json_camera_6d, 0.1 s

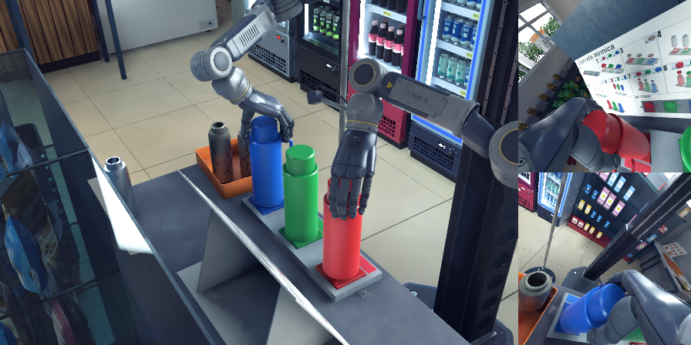R 16 -85 1268, 5 83 56, 96 -20 20, 73, tips 16 -1 124, 21 89 125, 4 87 125, -12 87 121, -28 85 109. L 166 52 1047, 6 83 55, 38 -53 76, 71, tips 15 -5 124, 21 -90 125, 4 -90 125, -12 -86 121, -27 -85 109. Base. Camera 844, -6 -83 -55
{"right": {"position": [0.016, -0.085, 1.268], "rotation": [-0.280, -0.523, 0.805, 0.959, -0.198, 0.204], "gripper": 0.073, "thumb": [0.016, -0.001, 0.124], "index": [0.021, 0.089, 0.125], "middle": [0.004, 0.087, 0.125], "ring": [-0.012, 0.087, 0.121], "little": [-0.028, 0.085, 0.109]}, "left": {"position": [0.166, 0.052, 1.047], "rotation": [-0.925, -0.164, 0.343, 0.376, -0.533, 0.758], "gripper": 0.071, "thumb": [0.015, -0.005, 0.124], "index": [0.021, -0.090, 0.125], "middle": [0.004, -0.090, 0.125], "ring": [-0.012, -0.086, 0.121], "little": [-0.027, -0.085, 0.109]}, "base": [0.000, 0.000, 0.000]}

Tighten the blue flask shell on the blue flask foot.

{"right": {"position": [0.015, -0.084, 1.268], "rotation": [-0.278, -0.523, 0.806, 0.959, -0.198, 0.203], "gripper": 0.057, "thumb": [0.015, 0.007, 0.125], "index": [0.021, 0.083, 0.125], "middle": [0.004, 0.085, 0.125], "ring": [-0.012, 0.081, 0.122], "little": [-0.028, 0.084, 0.109]}, "left": {"position": [0.166, 0.053, 1.048], "rotation": [-0.893, -0.205, 0.402, 0.447, -0.519, 0.729], "gripper": 0.054, "thumb": [0.016, -0.032, 0.122], "index": [0.021, -0.076, 0.125], "middle": [0.004, -0.083, 0.124], "ring": [-0.012, -0.085, 0.121], "little": [-0.027, -0.087, 0.109]}, "base": [0.000, 0.000, 0.000]}
